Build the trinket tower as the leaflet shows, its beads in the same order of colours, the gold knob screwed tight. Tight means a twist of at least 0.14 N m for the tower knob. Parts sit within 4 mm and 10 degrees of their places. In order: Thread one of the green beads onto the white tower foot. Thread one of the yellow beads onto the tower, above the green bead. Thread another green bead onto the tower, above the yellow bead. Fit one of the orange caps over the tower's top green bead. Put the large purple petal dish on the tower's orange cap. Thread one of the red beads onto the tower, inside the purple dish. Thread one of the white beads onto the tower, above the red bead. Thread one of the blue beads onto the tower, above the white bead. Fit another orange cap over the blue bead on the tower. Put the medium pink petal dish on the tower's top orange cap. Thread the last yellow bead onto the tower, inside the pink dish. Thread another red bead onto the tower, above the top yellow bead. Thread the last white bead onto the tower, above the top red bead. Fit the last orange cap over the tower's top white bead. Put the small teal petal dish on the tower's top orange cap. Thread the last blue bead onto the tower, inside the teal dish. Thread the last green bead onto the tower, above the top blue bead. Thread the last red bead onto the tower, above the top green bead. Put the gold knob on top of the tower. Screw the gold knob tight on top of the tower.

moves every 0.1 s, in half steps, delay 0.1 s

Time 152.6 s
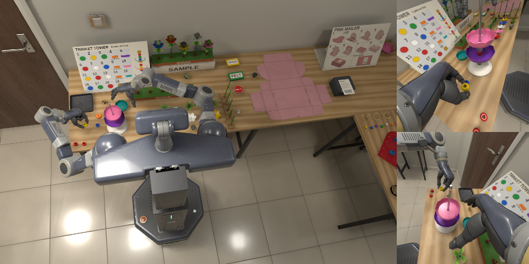C566 R430863447488593465405500532096t515484621i521610622m504610623r488611619l472608600e539835442 L372887423536591479451500413010t515472624i516439626m506456568r490459560l478459554e377855348

R601500530 L547410519500490497500e491488505
R585500525 L550412522500490500500
R563500518 L554414524500490500500
R532500508 L556416525500490500500
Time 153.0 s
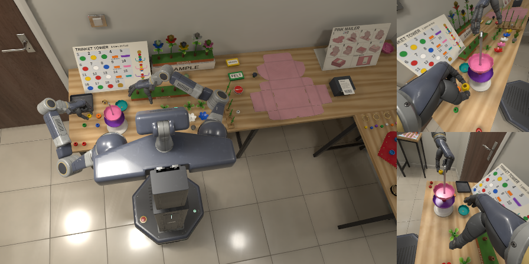C566 R450863453487593465405499532096t515484621i521610622m504610623r488611619l472608600e553838439 L383868428538591482458500409010t515472624i516439626m506456568r490459560l478459554e375852350

R511500500 L558420525500490497500
L560422527500490497500e482474528
L561428525500490500500e480470529
L551440521500492500500e485474530
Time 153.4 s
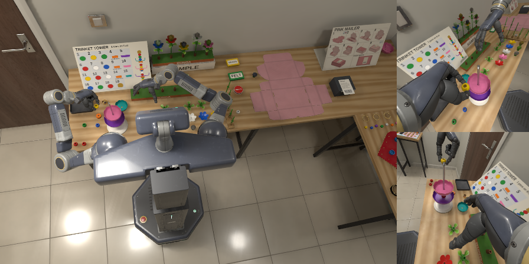C566 R452864454488593464405500532096t515484621i521610622m504610623r488611619l472608600e554838439 L395851434539591485464500407010t515472624i516439626m506456568r490459560l478459554e371847356

L540456515501494499500e490482525
L522476507
R501498499
hold
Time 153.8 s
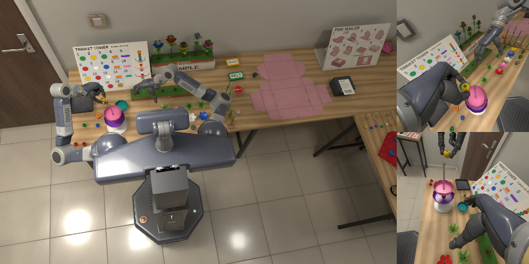C566 R453864454488593464405500532096t515484621i521610622m504610623r488611619l472608600e554838439 L402843437540591487468500405010t515472624i516439626m506456568r490459560l478459554e370845359

hold
hold
hold
Lt502493499m500500501
hold
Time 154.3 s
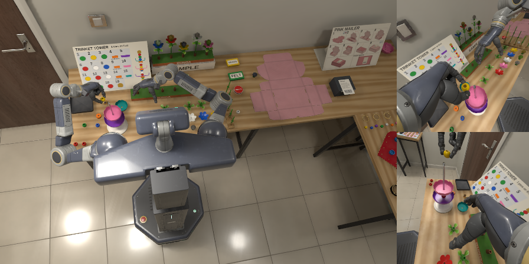C566 R452864454488593464405500532096t515484621i521610622m504610623r488611619l472608600e554838439 L402843437540591487468500405010t515472624i516439626m506456568r490459560l478459554e370845359

hold
L516500496
L529500493
L531502493
